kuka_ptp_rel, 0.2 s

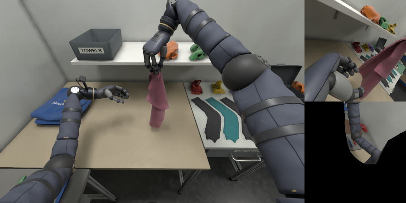R joints 100 4 -67 39 115 -111 -80, 572 -19 411, 3 -4 -100, -62 78 -5, 1, tips 18 37 124, 21 52 126, 3 53 125, -13 47 122, -28 49 109. L joints 37 18 1 76 84 -85 11, 598 147 238, -32 -87 -38, -93 36 -3, 36, tips 15 -21 124, 21 -73 126, 4 -73 126, -12 -73 121, -28 -75 109. Torso joints 727. Base. Head 0 43. Camera 133 0 644, 73 0 -68, 0 -100 0

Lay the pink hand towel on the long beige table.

R: PTP_REL {A1 -0.01, A2 0.06, A3 0.01, A4 0.11, A5 0.02, A6 0.02, A7 0.06}
R: GRIP(0.0)
L: PTP_REL {A1 6.45, A2 -2.47, A3 -3.48, A4 -8.20, A5 0.88, A6 -3.20, A7 -2.73}
L: GRIP(36.2)
